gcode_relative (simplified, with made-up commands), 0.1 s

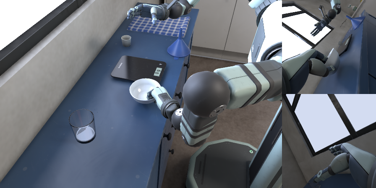R 541 -39 1066, 1 100 -2, 96 0 29, 81, tips 13 -10 103, 18 89 104, 3 90 105, -11 90 102. L 438 150 845, 48 -41 -78, -48 62 -62, 0, tips 14 -33 104, 16 -45 105, 3 -41 103, -10 -41 102. Camera 292 802 1482, 22 -71 -68, -96 -29 -1

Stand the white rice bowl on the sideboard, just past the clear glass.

T2 G91 G1 X-0.1 Y0.4 Z3.6
T2 M100 (thumb) 0.0 -1.5 -1.5
